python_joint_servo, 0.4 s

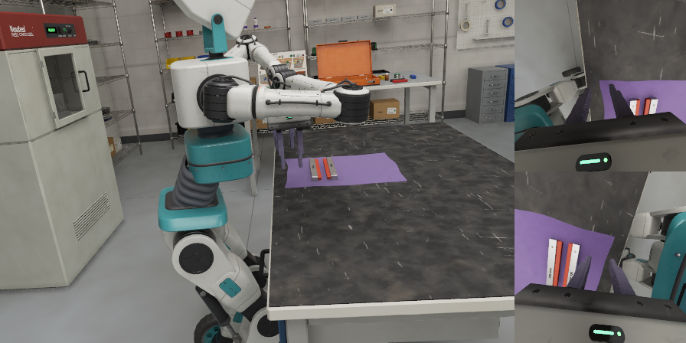R joints 83 20 -83 131 -92 98 29, 262 -43 199, 0 0 -100, -99 16 0, 44. L joints 119 50 -119 138 -82 72 -16, 296 184 199, -1 -1 -100, 99 -15 0, 44. Torso joints 305. Base. Camera -46 -1289 606, 15 94 -31, 98 -18 -9
right.servo_j([1.451, 0.346, -1.448, 2.280, -1.603, 1.710, 0.510])
right.gripper.move(0.044)
left.servo_j([2.076, 0.872, -2.081, 2.416, -1.428, 1.259, -0.286])
left.gripper.move(0.044)
torso.move(0.305)
base.move(0.000, 0.000, 0.000)

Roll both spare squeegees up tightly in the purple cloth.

right.servo_j([1.451, 0.345, -1.449, 2.278, -1.603, 1.710, 0.509])
left.servo_j([2.076, 0.875, -2.082, 2.416, -1.429, 1.259, -0.289])
base.move(-0.012, 0.001, -0.113)
